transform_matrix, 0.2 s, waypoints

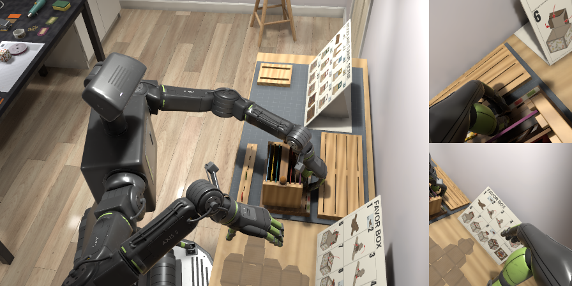R 374 -344 383, 0 0 -100, 100 0 0, 96, tips 15 -12 123, 21 106 124, 4 106 125, -13 107 122, -28 104 102. L 613 17 65, -27 3 -96, -93 26 27, 7, tips 15 -36 125, 24 -58 126, 7 -59 126, -10 -40 63, -21 -39 57. Base. Camera 308 -893 1332, -1 67 -74, 100 -7 -7
right matrix: 0.000 1.000 -0.002 0.374 1.000 0.000 0.001 -0.344 0.001 -0.002 -1.000 0.383; gripper: 0.096; thumb: 0.015 -0.012 0.123; index: 0.021 0.106 0.124; middle: 0.004 0.106 0.125; ring: -0.013 0.107 0.122; little: -0.028 0.104 0.102
left matrix: -0.254 -0.930 -0.266 0.613 -0.966 0.255 0.030 0.017 0.040 0.265 -0.963 0.065; gripper: 0.007; thumb: 0.015 -0.036 0.125; index: 0.024 -0.058 0.126; middle: 0.007 -0.059 0.126; ring: -0.010 -0.040 0.063; little: -0.021 -0.039 0.057
base: 0.000 0.000 0.000

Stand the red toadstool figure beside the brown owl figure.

right matrix: 0.000 1.000 -0.002 0.374 1.000 0.000 0.000 -0.344 0.000 -0.002 -1.000 0.383
left matrix: -0.254 -0.930 -0.266 0.614 -0.966 0.255 0.029 0.017 0.041 0.264 -0.964 0.093; index: 0.024 -0.057 0.126; ring: -0.010 -0.040 0.065; little: -0.021 -0.039 0.058
